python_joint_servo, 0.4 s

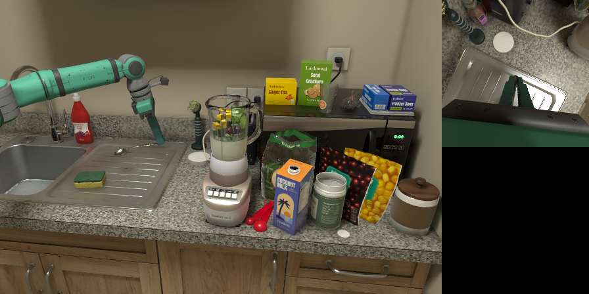R joints -29 95 87 76 -97 -80 27, 786 -136 136, 13 -22 -97, -95 -30 -6, 12. Camera -260 -495 618, 90 12 -43, 13 -99 -1
arm.servo_j([-0.512, 1.654, 1.515, 1.325, -1.693, -1.390, 0.463])
arm.gripper.move(0.012)

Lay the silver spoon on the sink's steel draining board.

arm.servo_j([-0.387, 1.603, 1.640, 1.044, -1.645, -1.488, 0.675])
arm.gripper.move(0.000)
